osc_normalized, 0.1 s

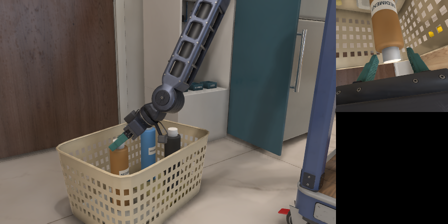R 750 590 250, 59 46 -67, -61 79 0, 65. Camera 60 1016 567, 70 -66 -26, -68 -73 1

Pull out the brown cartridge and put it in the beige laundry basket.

[0.000, 0.000, 0.000, 0.000, 0.000, 0.000, -0.23]
